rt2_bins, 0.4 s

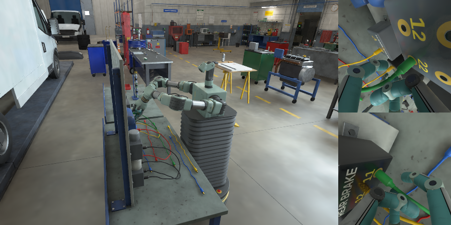R 630 -243 126, 50 8 -86, -86 4 -50, 32, tips 0 28 103, 19 11 147, -19 10 147. L 629 -33 290, 50 -29 -82, 87 17 47, 31, tips 0 -28 103, 18 -11 146, -18 -11 147. Base. Camera 800 1439 973, -27 -87 -42, -96 29 1

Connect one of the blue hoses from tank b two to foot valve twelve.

0 126 128 132 128 128 128 199 128 128 128 127 128 128 129 128 128 126 129 132 128 128 128 199 128 128 128 128 128 128 128 128 128 128 128 128
